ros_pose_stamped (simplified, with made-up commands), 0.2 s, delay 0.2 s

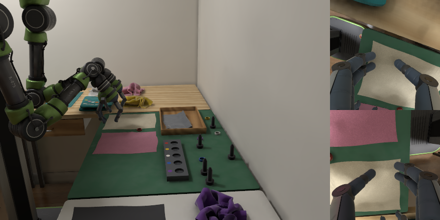R 383 75 48, 0 0 -100, -100 3 0, 36, tips 0 -27 146, 12 26 147, -12 26 146. L 385 240 45, -1 0 -100, 97 24 -1, 36, tips 0 27 145, 12 -26 147, -12 -26 147. Base. Camera 589 -1149 509, 4 94 -33, 100 -5 -2
right_pose: {position: {x: 0.3827, y: 0.0749, z: 0.0475}, orientation: {x: 0.696, y: -0.718, z: 0.000, w: 0.001}}
right_gripper: {position: 0.0360}
right_thumb: {thumb_x: 0.0000, thumb_y: -0.0272, thumb_z: 0.1456}
right_index: {index_x: 0.0115, index_y: 0.0259, index_z: 0.1466}
right_middle: {middle_x: -0.0115, middle_y: 0.0261, middle_z: 0.1465}
left_pose: {position: {x: 0.3850, y: 0.2396, z: 0.0445}, orientation: {x: -0.617, y: -0.787, z: 0.003, w: 0.005}}
left_gripper: {position: 0.0360}
left_thumb: {thumb_x: 0.0000, thumb_y: 0.0271, thumb_z: 0.1454}
left_index: {index_x: 0.0115, index_y: -0.0263, index_z: 0.1466}
left_middle: {middle_x: -0.0115, middle_y: -0.0258, middle_z: 0.1466}
base: {forward: 0.0000, left: 0.0000, turn_left: 0.000}

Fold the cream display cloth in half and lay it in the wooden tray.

right_pose: {position: {x: 0.3820, y: 0.0903, z: 0.0246}, orientation: {x: 0.696, y: -0.718, z: -0.001, w: 0.000}}
right_gripper: {position: 0.0364}
right_thumb: {thumb_x: 0.0000, thumb_y: -0.0277, thumb_z: 0.1454}
right_index: {index_x: 0.0115, index_y: 0.0266, index_z: 0.1470}
right_middle: {middle_x: -0.0115, middle_y: 0.0257, middle_z: 0.1469}
left_pose: {position: {x: 0.3846, y: 0.2385, z: 0.0250}, orientation: {x: -0.617, y: -0.787, z: 0.003, w: 0.004}}
left_gripper: {position: 0.0361}
left_thumb: {thumb_x: 0.0000, thumb_y: 0.0273, thumb_z: 0.1454}
left_index: {index_x: 0.0115, index_y: -0.0265, index_z: 0.1468}
left_middle: {middle_x: -0.0115, middle_y: -0.0261, middle_z: 0.1467}
base: {forward: 0.0000, left: 0.0001, turn_left: 0.000}
